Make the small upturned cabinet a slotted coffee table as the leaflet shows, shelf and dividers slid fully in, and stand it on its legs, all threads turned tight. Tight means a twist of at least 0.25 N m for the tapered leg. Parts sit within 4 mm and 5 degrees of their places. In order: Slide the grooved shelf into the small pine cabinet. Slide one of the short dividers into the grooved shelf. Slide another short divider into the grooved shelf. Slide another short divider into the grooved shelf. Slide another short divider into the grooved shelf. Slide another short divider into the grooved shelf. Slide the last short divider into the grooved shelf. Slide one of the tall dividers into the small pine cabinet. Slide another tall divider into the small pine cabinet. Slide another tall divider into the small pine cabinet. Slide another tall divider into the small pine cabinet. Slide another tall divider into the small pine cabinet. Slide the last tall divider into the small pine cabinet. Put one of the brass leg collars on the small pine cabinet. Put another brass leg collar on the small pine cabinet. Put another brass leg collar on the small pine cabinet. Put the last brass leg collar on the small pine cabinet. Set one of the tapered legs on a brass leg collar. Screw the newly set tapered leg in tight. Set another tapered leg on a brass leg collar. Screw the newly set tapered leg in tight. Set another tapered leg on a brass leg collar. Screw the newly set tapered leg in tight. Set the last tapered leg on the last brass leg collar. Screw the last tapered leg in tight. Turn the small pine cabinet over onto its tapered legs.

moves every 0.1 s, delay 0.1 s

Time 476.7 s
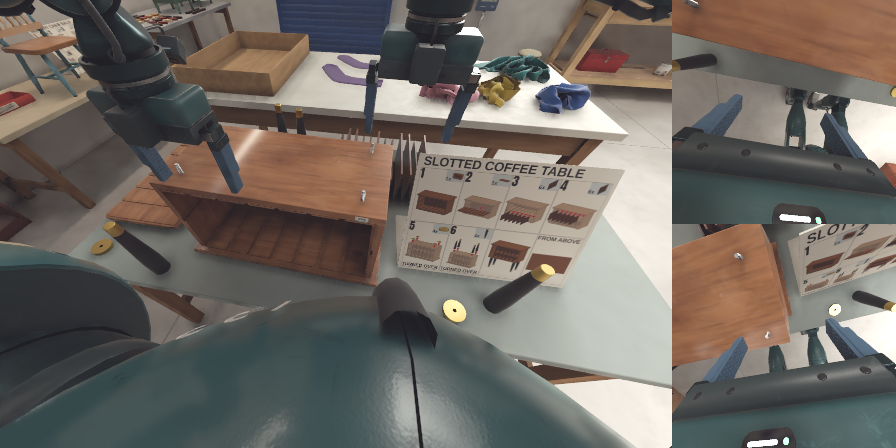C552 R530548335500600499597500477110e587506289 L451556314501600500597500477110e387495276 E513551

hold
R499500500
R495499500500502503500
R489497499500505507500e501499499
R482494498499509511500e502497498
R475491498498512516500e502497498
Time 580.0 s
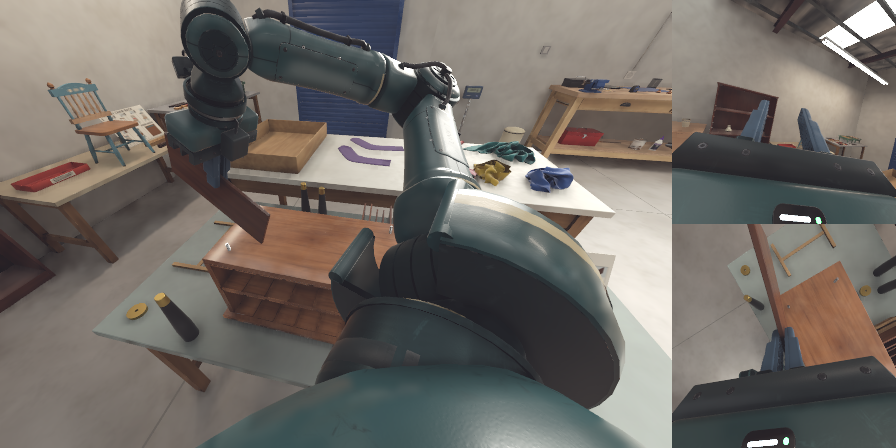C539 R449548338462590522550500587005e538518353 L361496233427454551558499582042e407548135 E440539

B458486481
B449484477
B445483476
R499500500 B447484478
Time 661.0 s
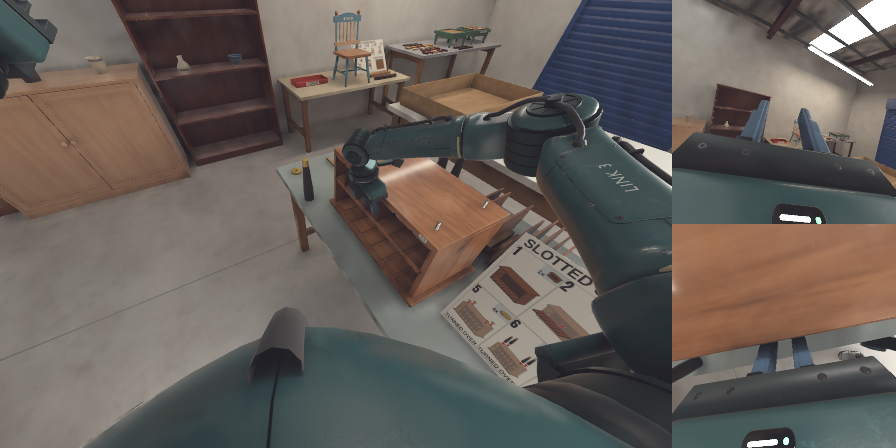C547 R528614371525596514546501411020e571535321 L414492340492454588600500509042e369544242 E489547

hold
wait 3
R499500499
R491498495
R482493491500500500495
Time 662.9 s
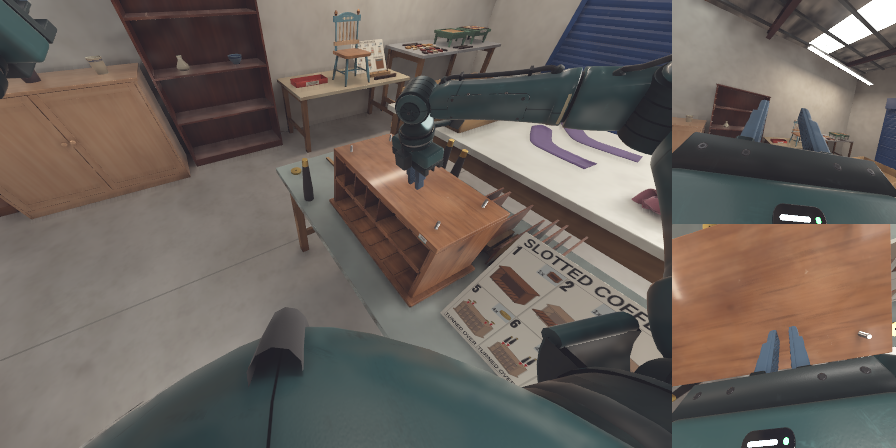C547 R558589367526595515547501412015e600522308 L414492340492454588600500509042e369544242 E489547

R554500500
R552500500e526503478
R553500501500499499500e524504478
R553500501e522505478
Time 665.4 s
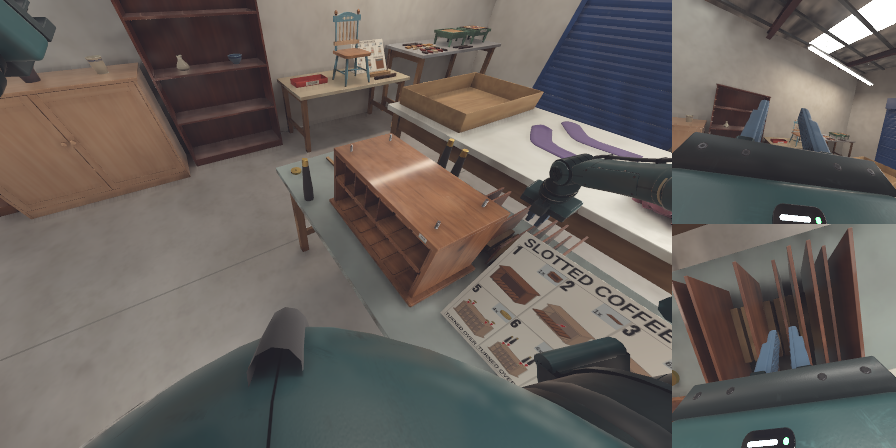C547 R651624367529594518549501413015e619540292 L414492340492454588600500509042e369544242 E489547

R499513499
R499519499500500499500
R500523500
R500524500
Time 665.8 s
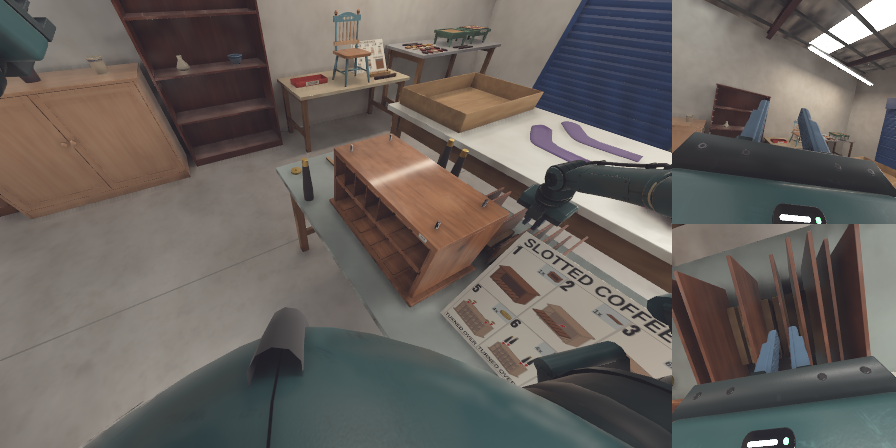C547 R651630367530594518549501413015e617544294 L414492340492454588600500509042e369544242 E489547

R500522500
R500518500
R500514500
R500512500
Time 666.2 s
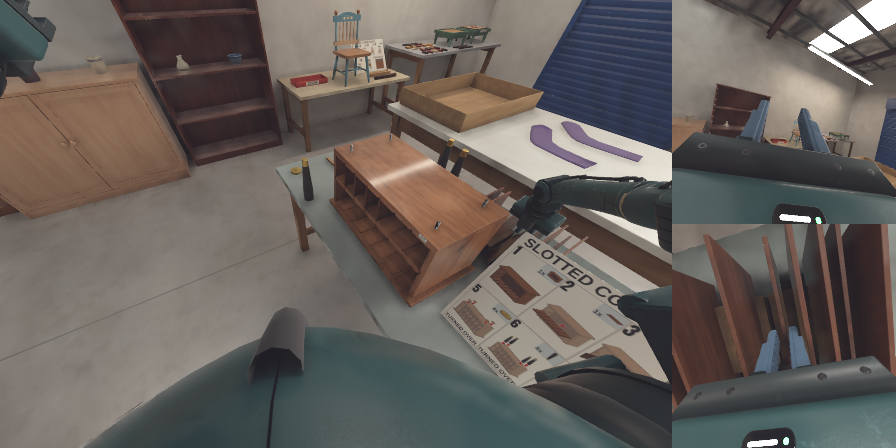C547 R651639367530594518549501413015e614549296 L414492340492454588600500509042e369544242 E489547

R500510500
R500506500
hold
hold
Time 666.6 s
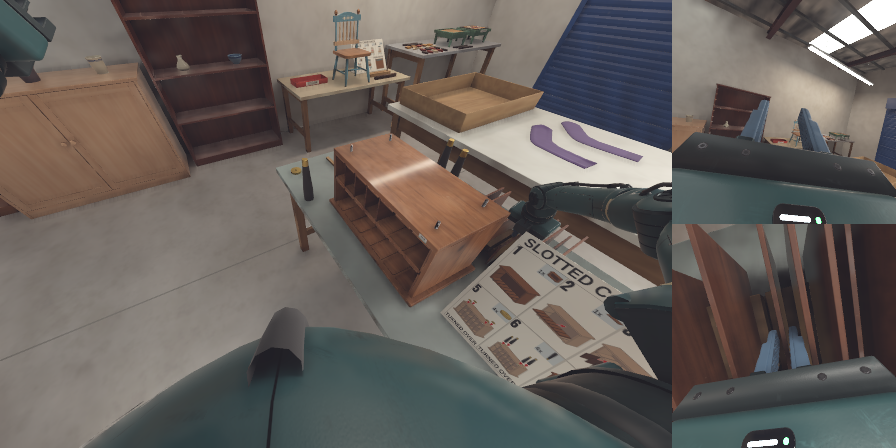C547 R651642367530594518549501413015e613551297 L414492340492454588600500509042e369544242 E489547

R500500500500500500485
hold
hold
hold
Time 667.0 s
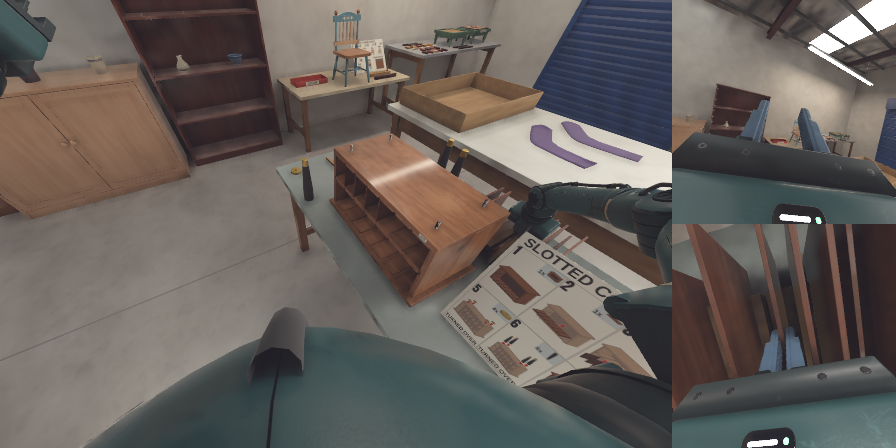C547 R651642367530594517549500413006e613551297 L414492340492454588600500509042e369544242 E489547

hold
hold
R499489501
R500478501
R500471500
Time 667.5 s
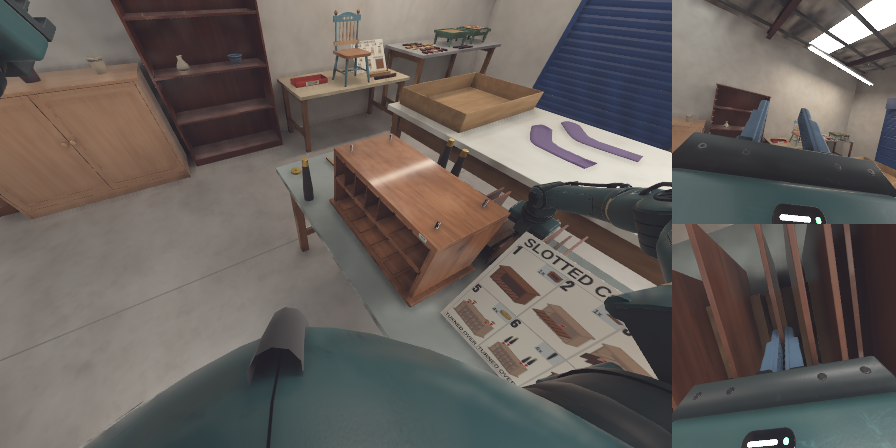C547 R651639367531594517549500413005e614548296 L414492340492454588600500509042e369544242 E489547

R500467500e512478489
R501459500e513477486
R501451500e513477485
R501449499e512481485
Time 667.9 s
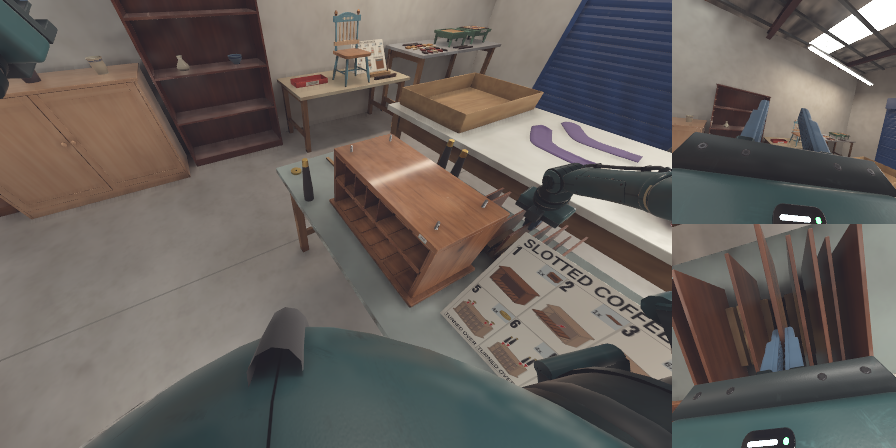C547 R651624367530594518549501413005e620539290 L414492340492454588600500509042e369544242 E489547

R500453499e508484488
R501464500
R501476500
R500488500
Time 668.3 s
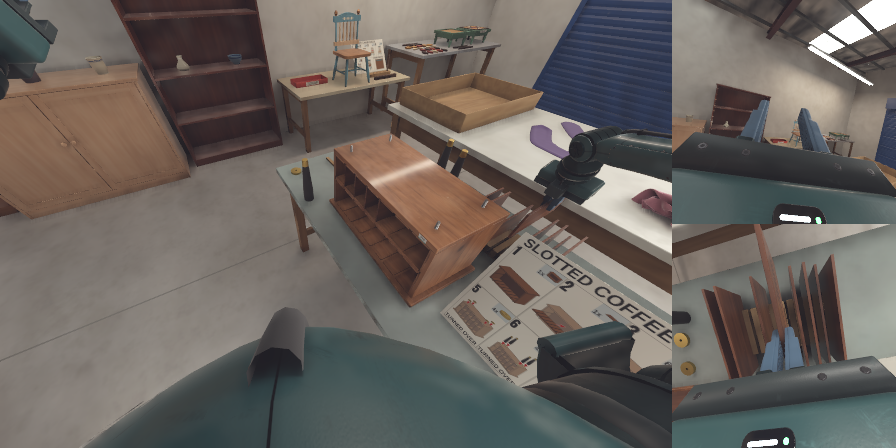C547 R651605367530594518549501413005e623534286 L414492340492454588600500509042e369544242 E489547

hold
R500499500
hold
hold
hold
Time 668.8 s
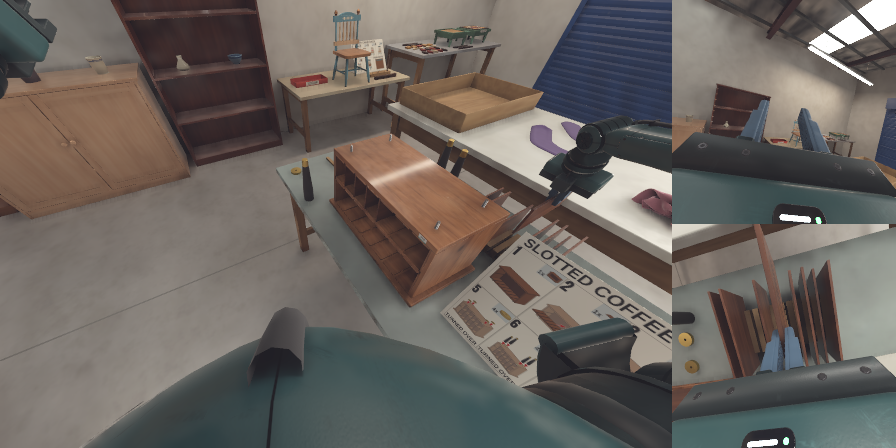C547 R651604367530594518549501413005e623534285 L414492340492454588600500509042e369544242 E489547

R496489499
R490476498
R485463497
R481456496
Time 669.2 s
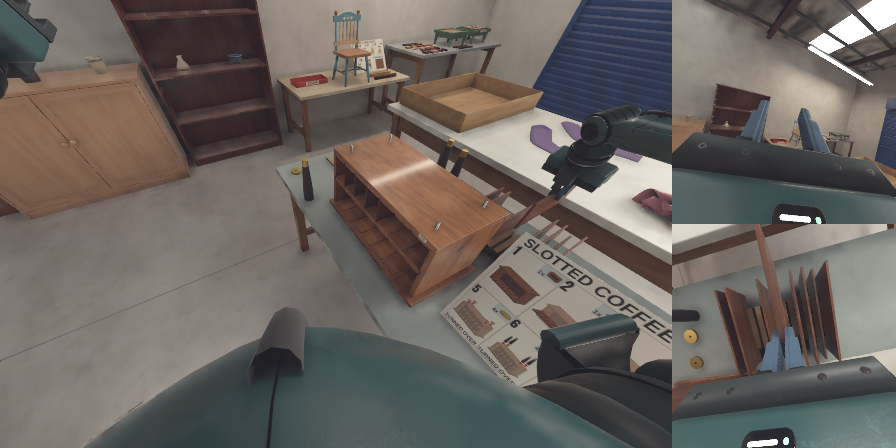C547 R647594366530594518549501413005e625532282 L414492340492454588600500509042e369544242 E489547

R478453495
R474454495500501499500
R466460493e500488498
R459468492
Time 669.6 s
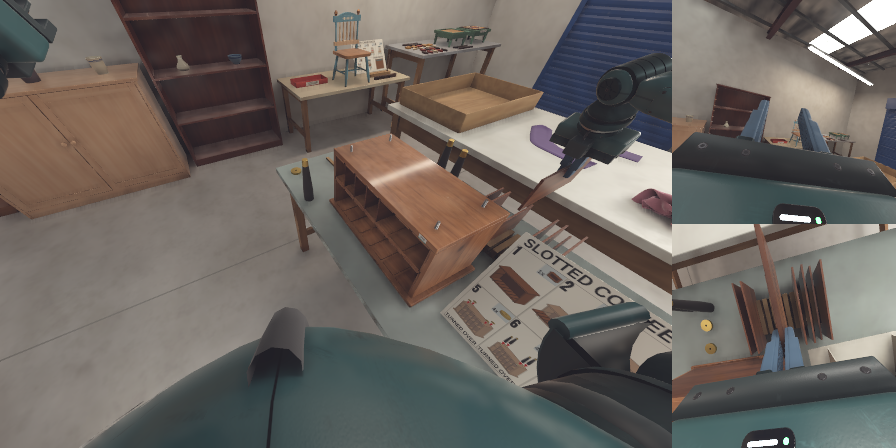C547 R635575364531593518548501412005e626528279 L414492340492454588600500509042e369544242 E489547

R453478490500500499500
R449488489
R448495490
R447500490500501500500
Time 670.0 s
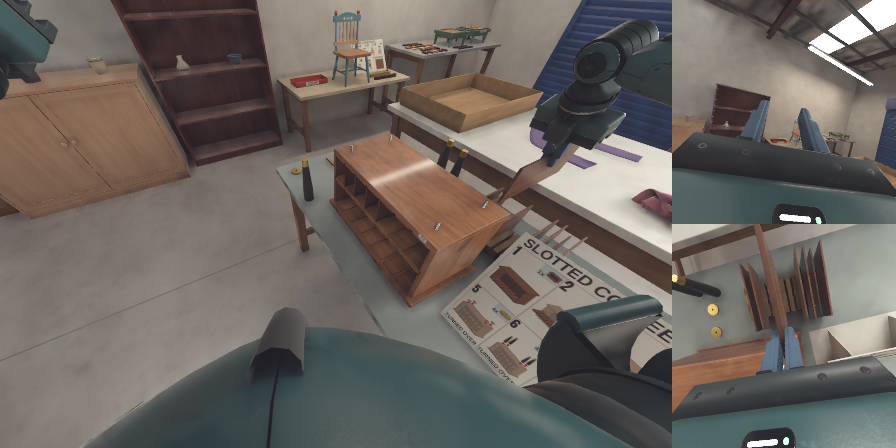C547 R614569359532593519548501412005e625526281 L414492340492454588600500509042e369544242 E489547

R446501489500501499500
R446501489e488488516
R447500489500500500500e486485517
R447499490
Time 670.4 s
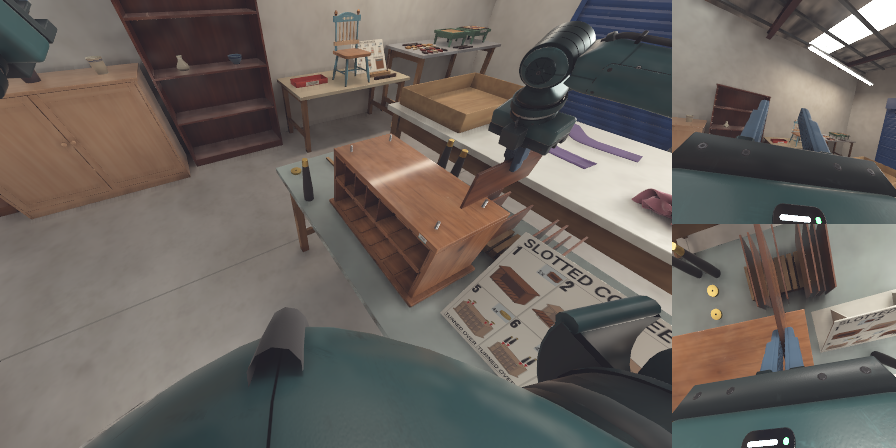C547 R590569355533593519547501412005e620521287 L414492340492454588600500509042e369544242 E489547

R447500490500500499500
R447501489
R446500489
R447499490501501500500e470486524
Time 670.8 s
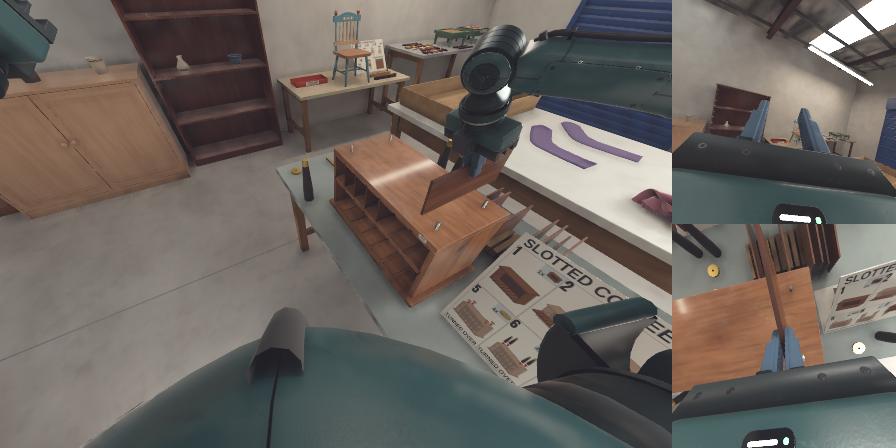C547 R567569350534592518547500412005e610517298 L414492340492454588600500509042e369544242 E489547

R447500489e466485524
R447500490500500499500e463487524
R447500490500500499500e460490523
R448500490e458491520
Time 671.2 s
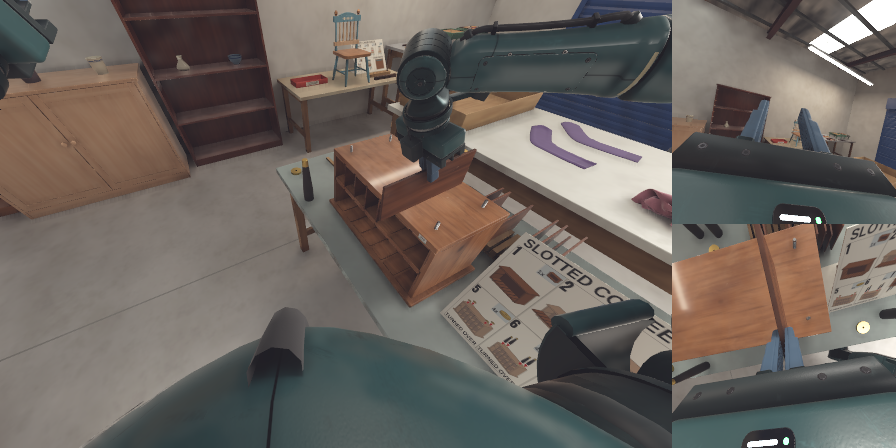C547 R544569345536592519546500411005e594511308 L414492340492454588600500509042e369544242 E489547

R448500489
R448502489501500500500
R449509490
R452518491
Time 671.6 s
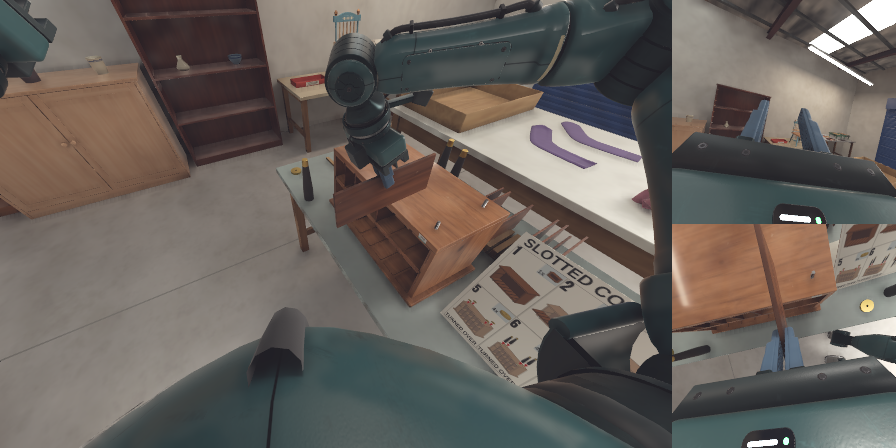C547 R521570341536591519546500411005e574509316 L414492340492454588600500509042e369544242 E489547

R462531493500500500500e460511511
R473542495
R485550497501500500500
R494553499
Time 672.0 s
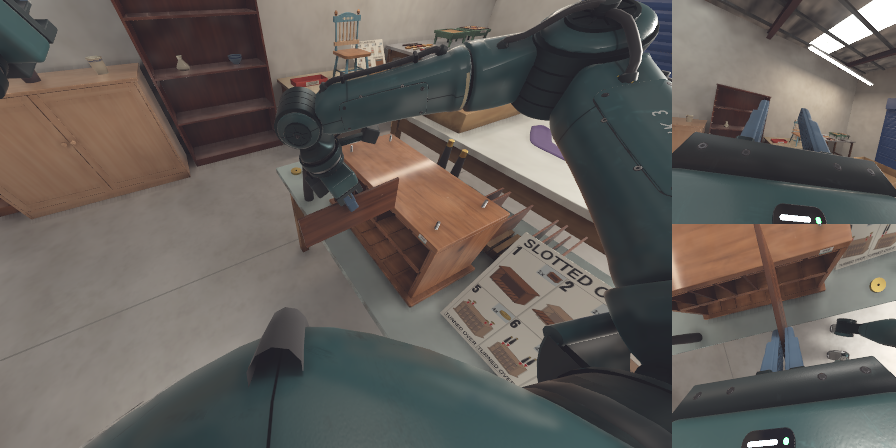C547 R508587338537591519545500411005e560517320 L414492340492454588600500509042e369544242 E489547

R499552500
R500548500e493523504
R500537500
R500523500
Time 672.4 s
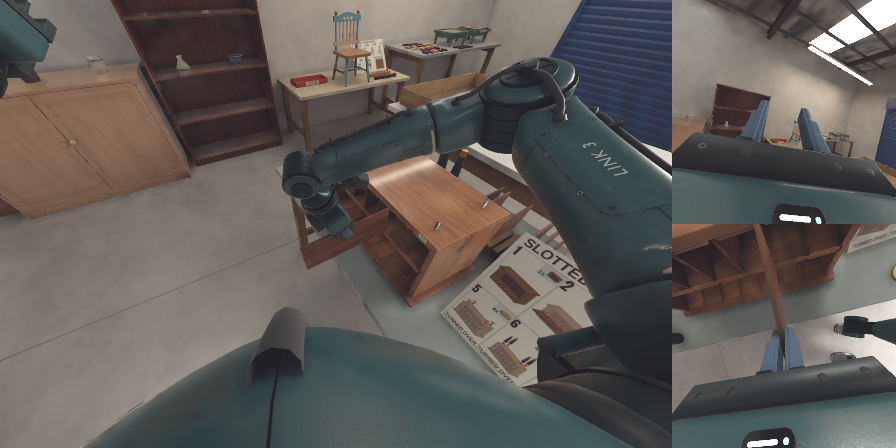C547 R508607338537591519545500411005e556527322 L414492340492454588600500509042e369544242 E489547

R500512500
R500505500
hold
hold
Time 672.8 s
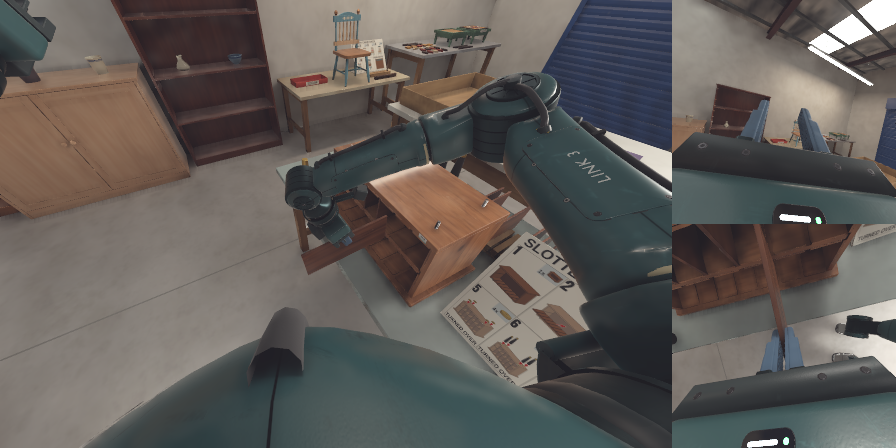C547 R508611338537591519546501411005e556529322 L414492340492454588600500509042e369544242 E489547

hold
hold
hold
R501499499
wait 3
R501500501
R503499501
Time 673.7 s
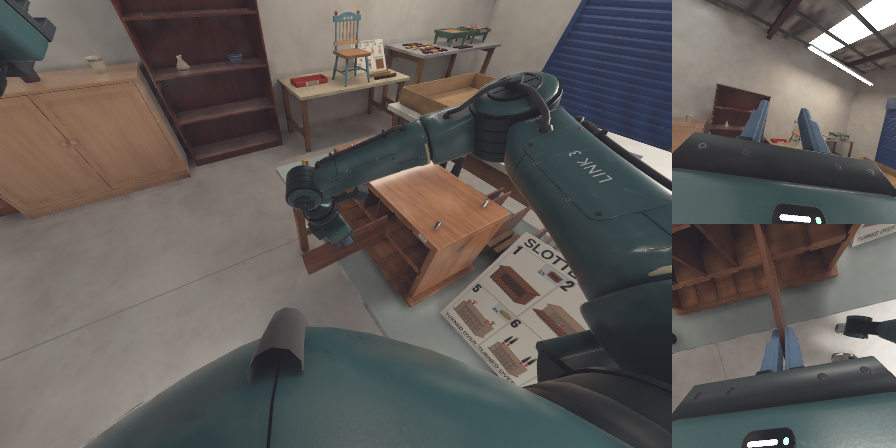C547 R508610338537591519546501411005e556529322 L414492340492454588600500509042e369544242 E489547

R505499501
R505499502499499500500
R505500502
R504500502
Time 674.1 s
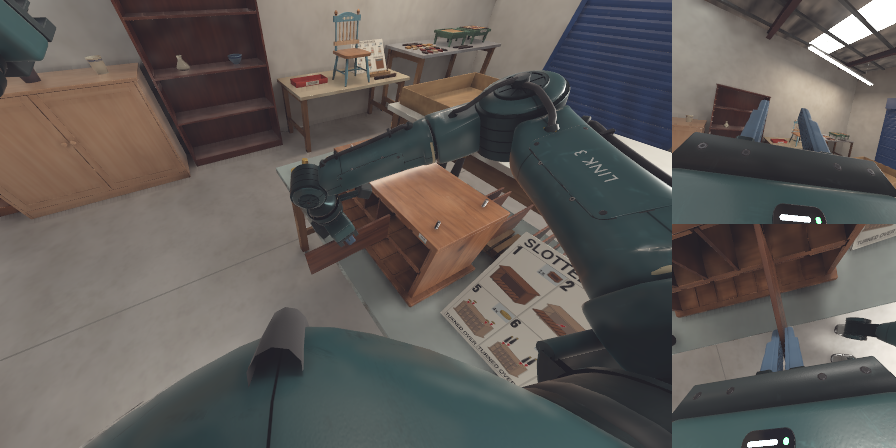C547 R510610339536591519546500411005e558529322 L414492340492454588600500509042e369544242 E489547

R504501502
R504502502
R505502502
R504501502
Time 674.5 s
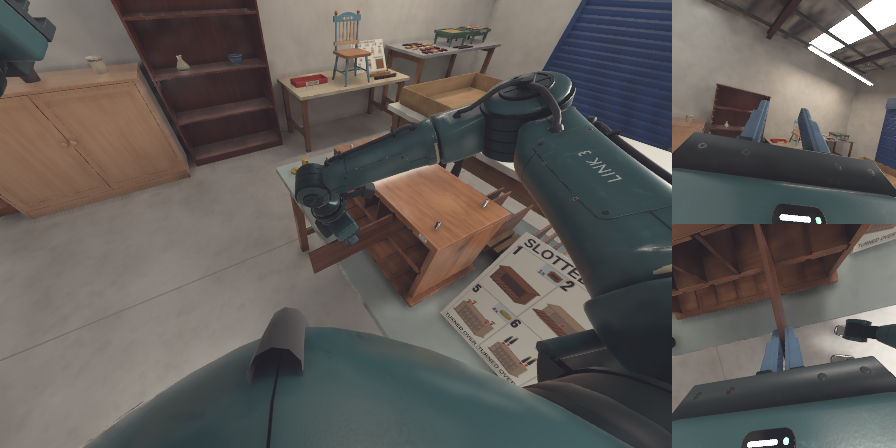C547 R512611340537591519546500411005e560529322 L414492340492454588600500509042e369544242 E489547

R504501502
R504500502500500501500
R505499502
R505498502499500501500
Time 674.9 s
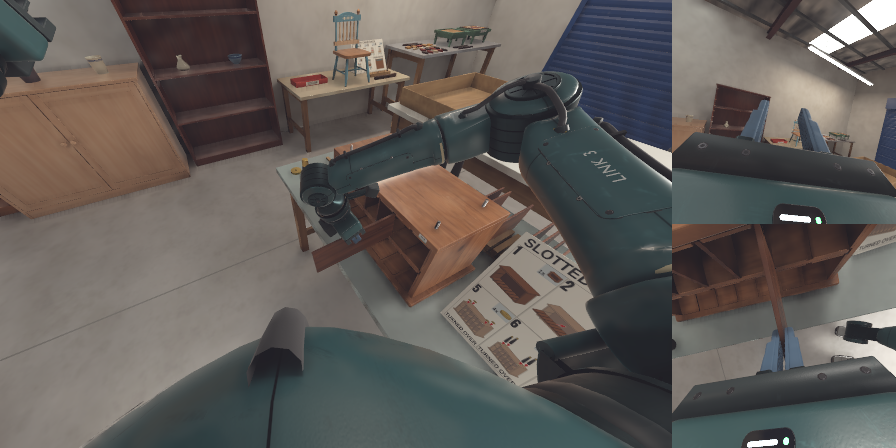C547 R514611341536591519546500411005e562529322 L414492340492454588600500509042e369544242 E489547

R504498502499500501500
R504498502499501501500
R504498503499501501500
R505498503
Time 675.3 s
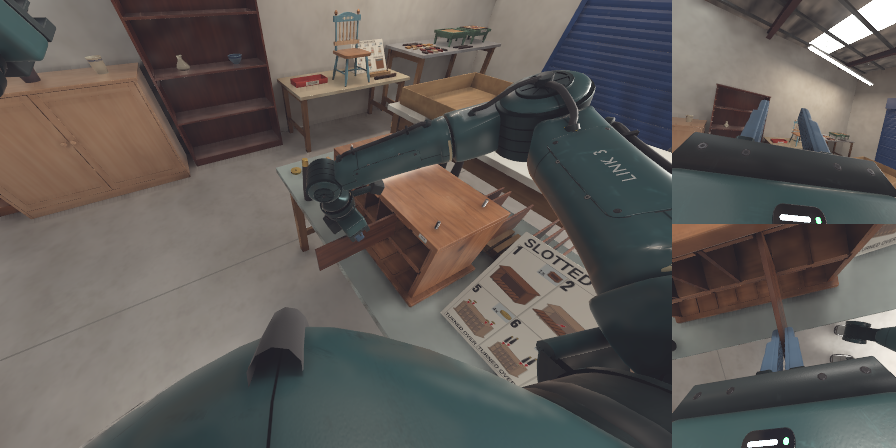C547 R516610342534592517546500411005e565529322 L414492340492454588600500509042e369544242 E489547

R504498502500500501500
R504498502500500501500
R503499502499500501500
R502499501
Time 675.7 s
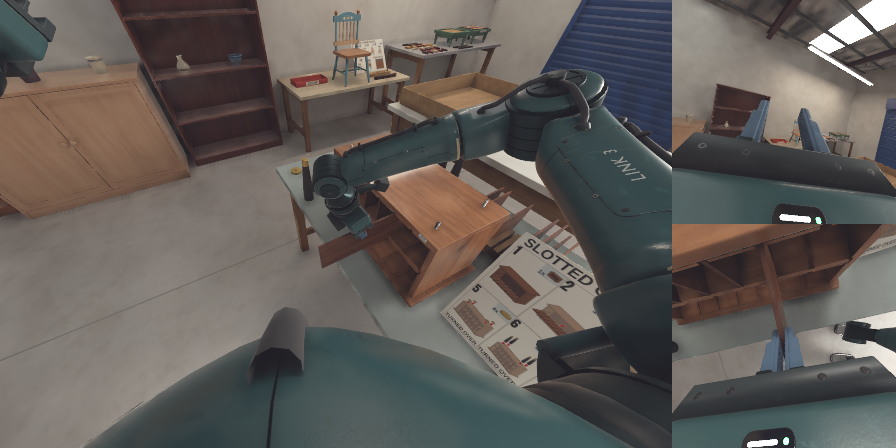C547 R518610343533593517546500411005e567529321 L414492340492454588600500509042e369544242 E489547

R501500500500500500500
hold
hold
hold
R505498502500500501500
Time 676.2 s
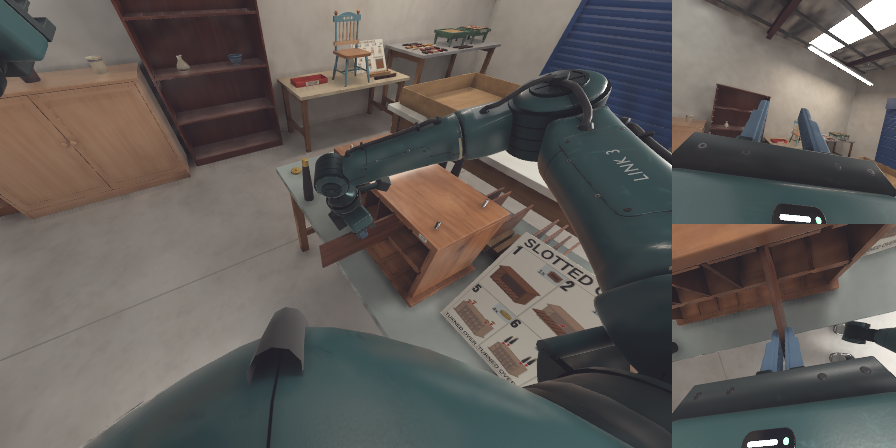C547 R518610343533593517546500411005e568529321 L414492340492454588600500509042e369544242 E489547

R511497505499500502500
R515497508499501503500e518494496
R517497508499501502500
R521498510
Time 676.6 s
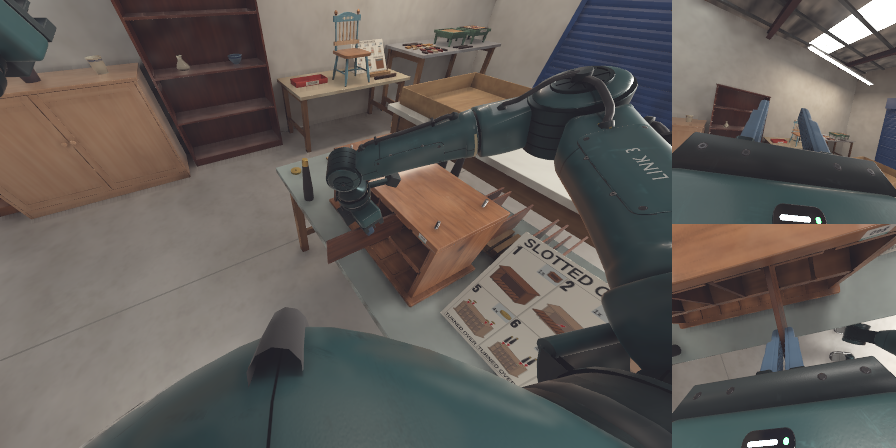C547 R524608346529594516546500411005e574527320 L414492340492454588600500509042e369544242 E489547

R525500512
R523500511500501500500
R518499508
R511499504
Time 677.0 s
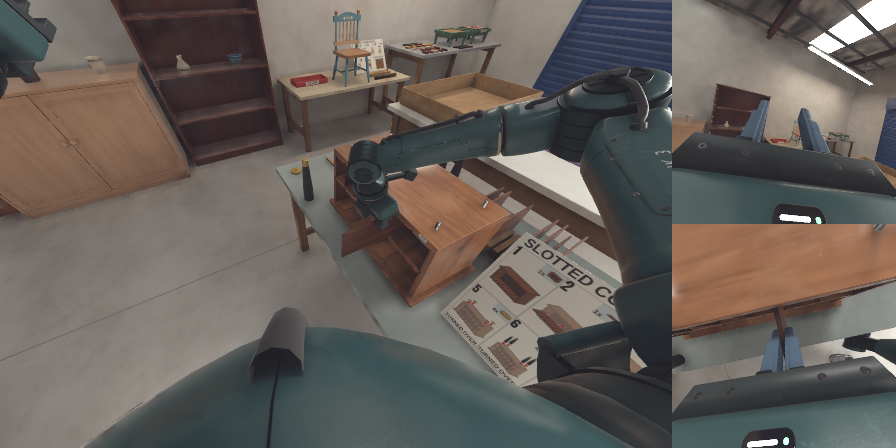C547 R533608350529595515546500411005e582527318 L414492340492454588600500509042e369544242 E489547

R505500501500500500515
hold
hold
hold
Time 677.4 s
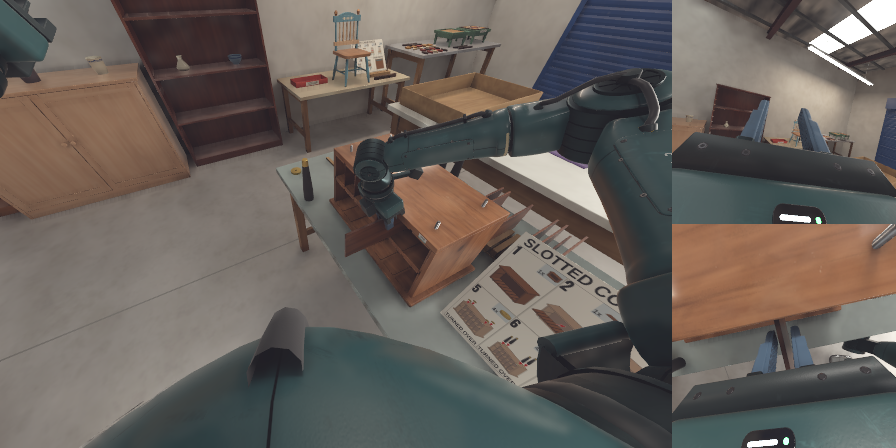C547 R534608351529595515546500411020e583527318 L414492340492454588600500509042e369544242 E489547

R498500500
R489501495
R478503488
R465504482500500501500e473501508
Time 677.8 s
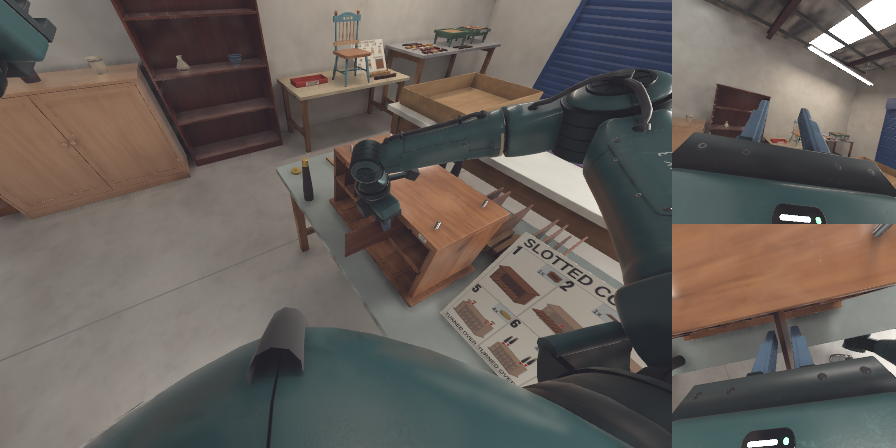C547 R529609348529595515546500411020e579528319 L414492340492454588600500509042e369544242 E489547

R456505478499500502500e468501508
R452506475
R454506476500500502500
R462505484500500502500
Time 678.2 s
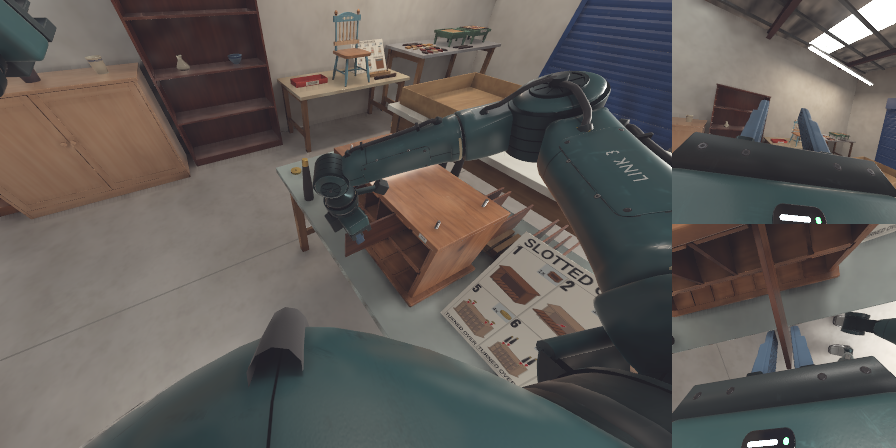C547 R510611338526595515546501411020e564530322 L414492340492454588600500509042e369544242 E489547

R473506494
R490506505499499501500
R507505513
R520502516500500501500e518496499
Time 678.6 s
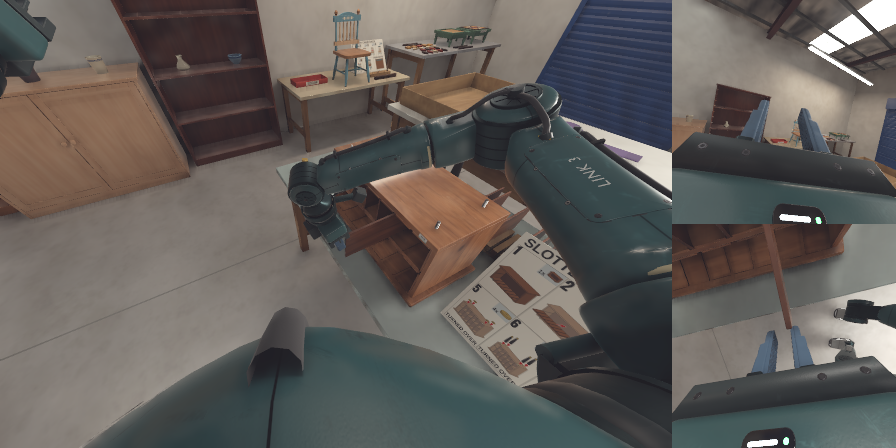C547 R504613339525596514547501412020e559533323 L414492340492454588600500509042e369544242 E489547

R526501515
R528500515
R528500515
R528500515
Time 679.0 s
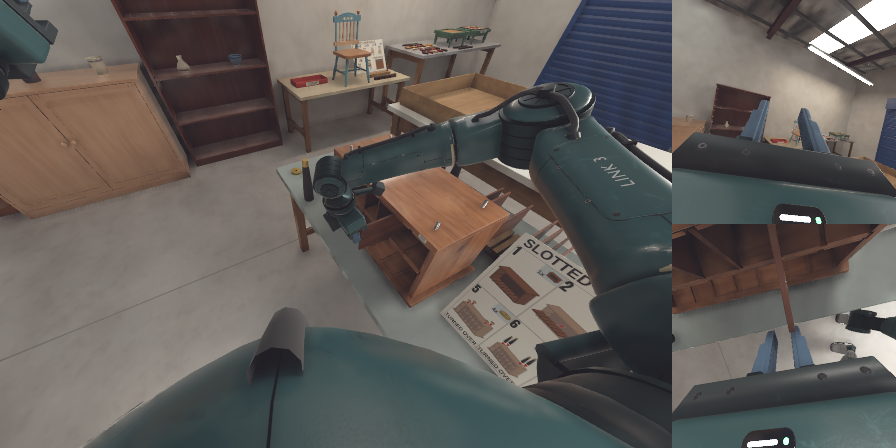C547 R516614346525596514547501412020e569532321 L414492340492454588600500509042e369544242 E489547

R529500514
R529500514
R528500514e518496495
R524500513
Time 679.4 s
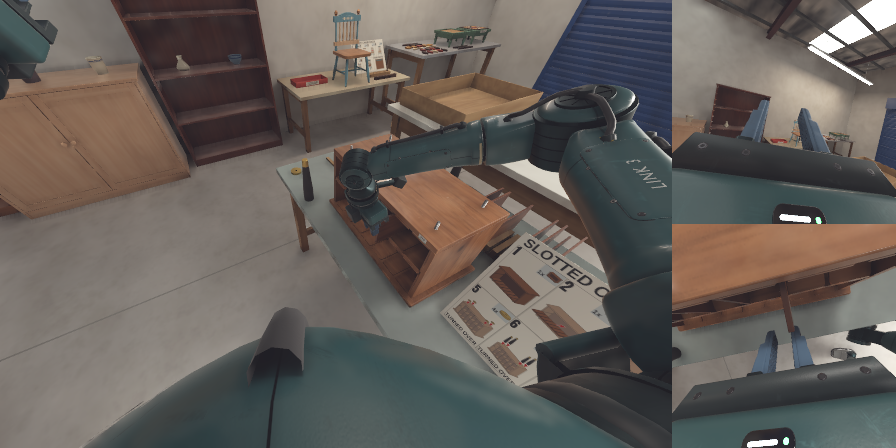C547 R528614352525596514547501412020e579531319 L414492340492454588600500509042e369544242 E489547

R519499510
R511500506
hold
hold
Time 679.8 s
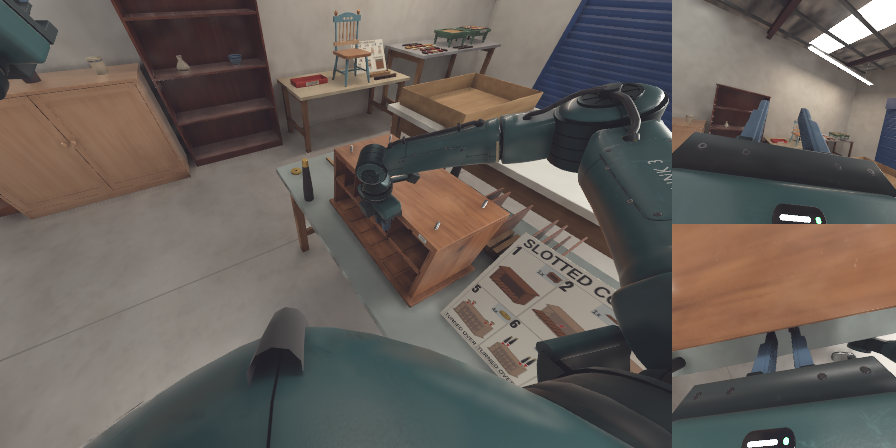C547 R534614355525596515547501412020e582531318 L414492340492454588600500509042e369544242 E489547

hold
hold
R502500501
R504500502
R505500503
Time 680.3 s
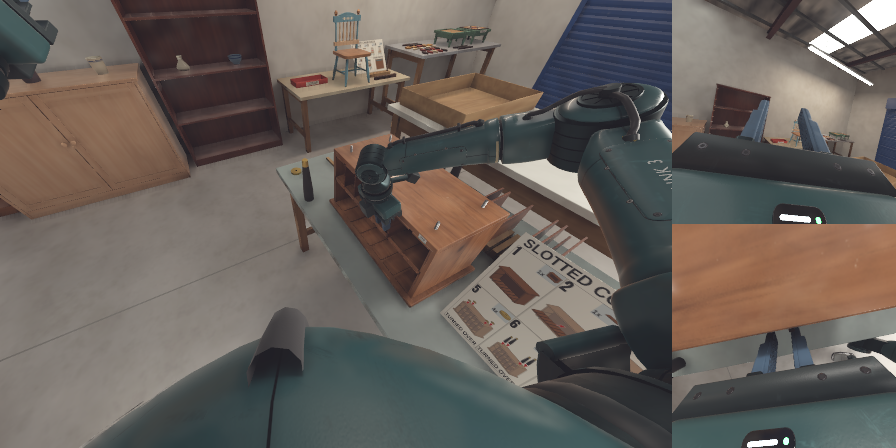C547 R534614355525596515547501412020e583531318 L414492340492454588600500509042e369544242 E489547

R506500503
R506500502
R506500503
R500500500500500500500
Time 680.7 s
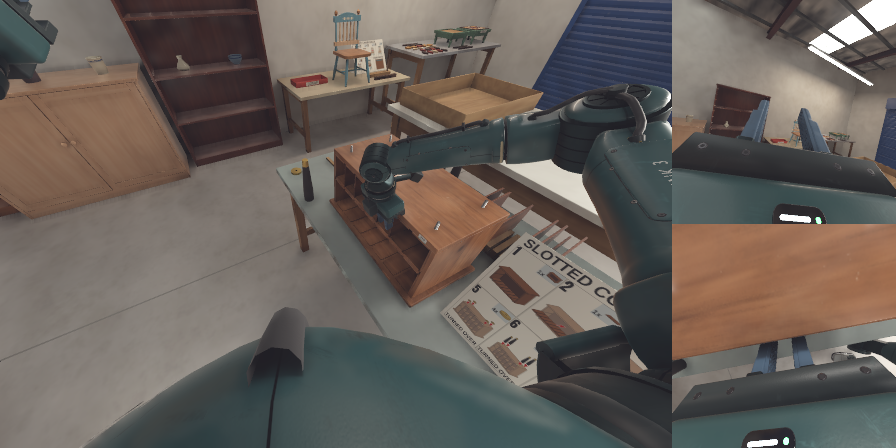C547 R536614356524596514547501412020e584531318 L414492340492454588600500509042e369544242 E489547

hold
R500501500
hold
hold
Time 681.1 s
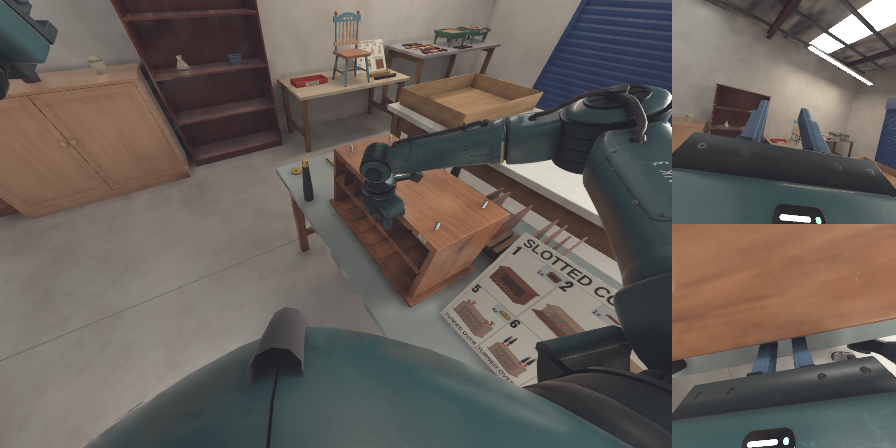C547 R535614356524596514547501412020e584531318 L414492340492454588600500509042e369544242 E489547

hold
R492498495
R483494491500500499493
R480481490
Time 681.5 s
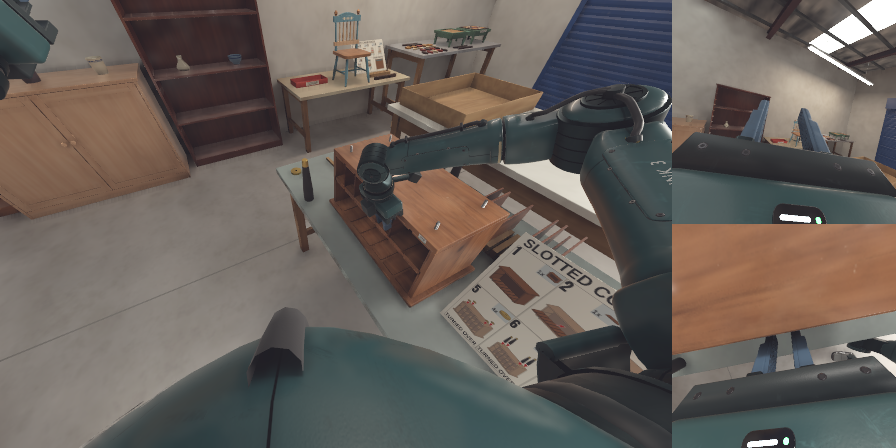C547 R532613354524596514547501412017e581531318 L414492340492454588600500509042e369544242 E489547

R484467492
R491457496e500478497
R499453499e505475494
R508453499e511476491
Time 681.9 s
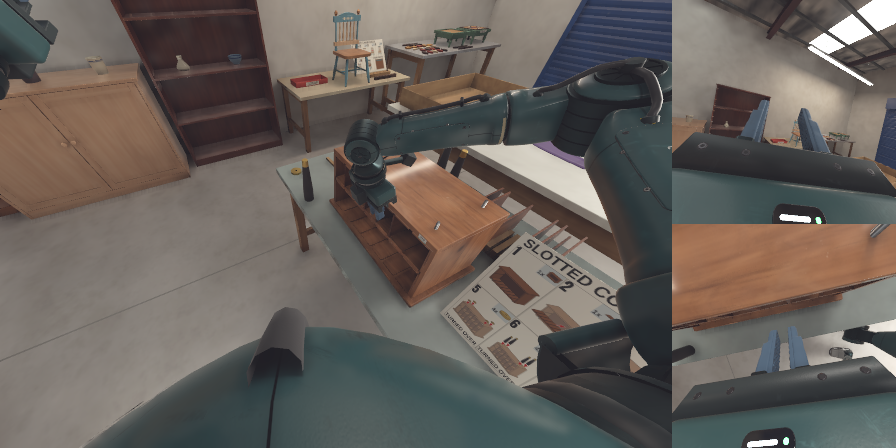C547 R528596352525596514547501412013e581522317 L414492340492454588600500509042e369544242 E489547

R517457498
R530469498500500499500
R541482497
R545492497500500499500
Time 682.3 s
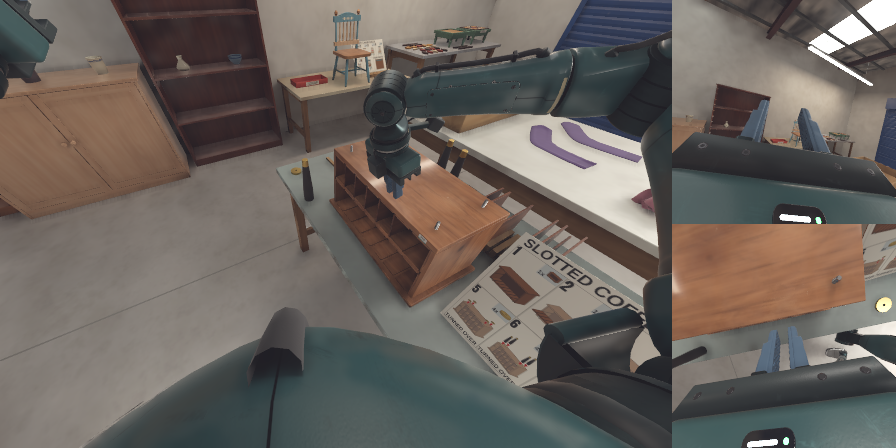C547 R540582351525596515547501412013e593517311 L414492340492454588600500509042e369544242 E489547

R541497497500500498500
R532500498e522500485
R522500499
R511500499
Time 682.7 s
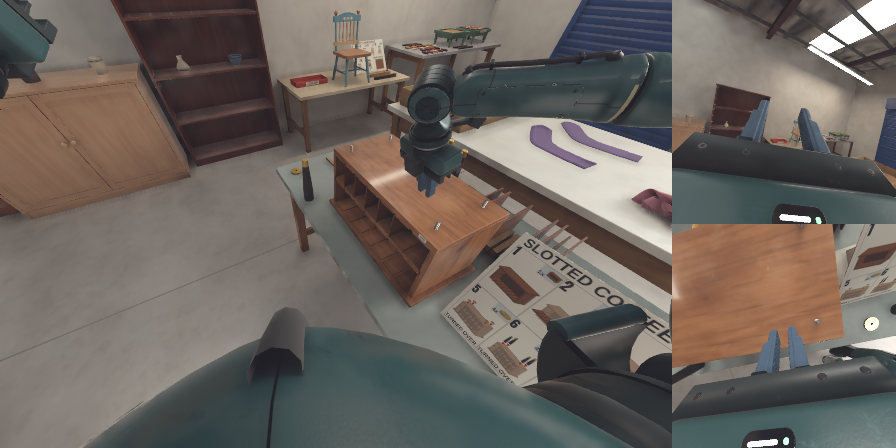C547 R554581350527595515547501412013e603517304 L414492340492454588600500509042e369544242 E489547

hold
hold
hold
B500500499
B497503489
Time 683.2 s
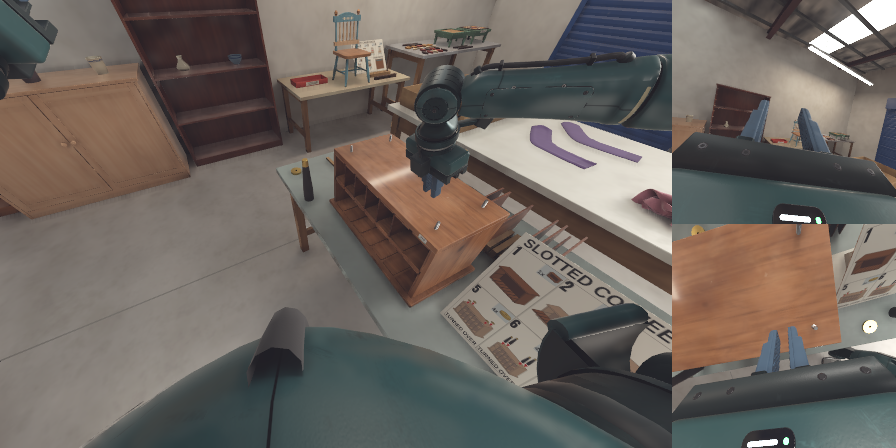C547 R555581350527595515547501412013e604518304 L414492340492454588600500509042e369544242 E489547

B492509472
B487514455
B485517447
B485516448
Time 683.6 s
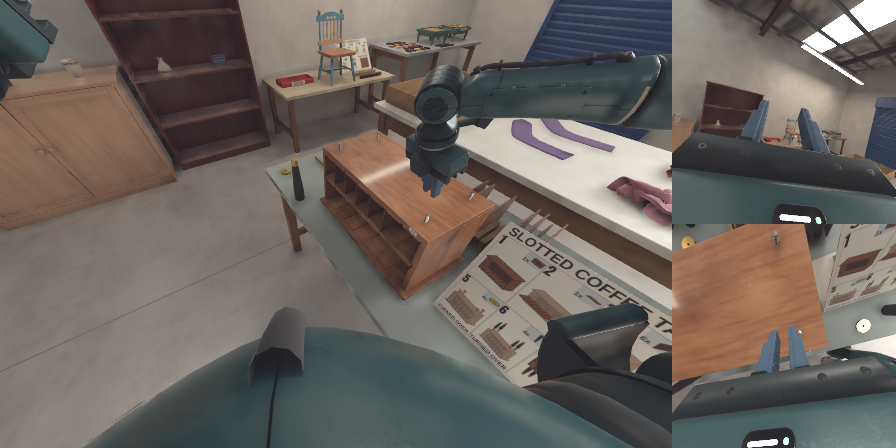C547 R555581350527595515547500412013e605518300 L414492340492454588600500509042e369544244 E489547

B488513459
B493508476
hold
hold
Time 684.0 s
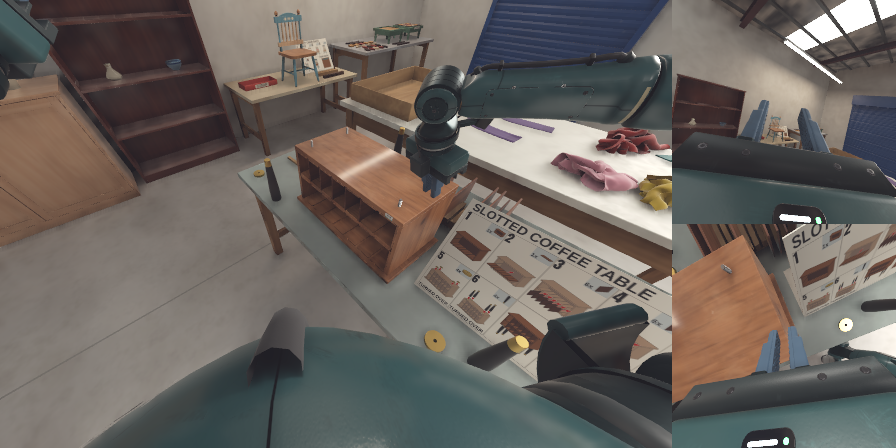C547 R555581350527595515547501412013e604518304 L414492340492454588600500509042e369544242 E489547

hold
hold
hold
hold
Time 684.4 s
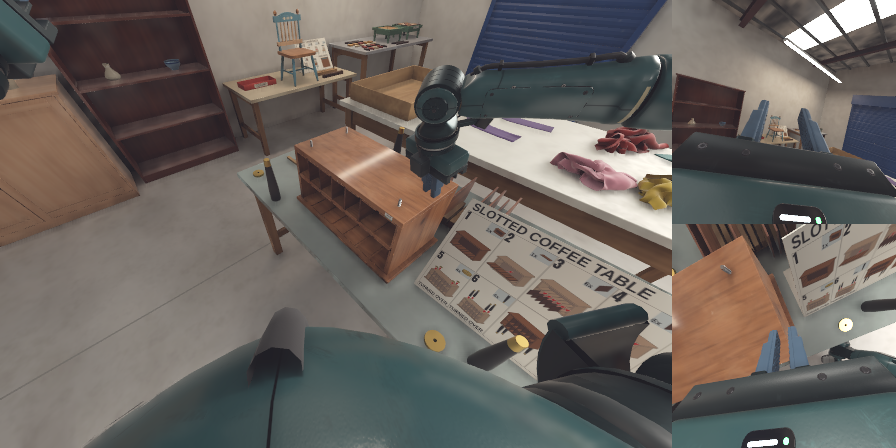C547 R555581350527595515547501412013e604518304 L414492340492454588600500509042e369544242 E489547

hold
R511501504500499500500
R523503509500498500500
R535505515500497500500
R542506518500497500500
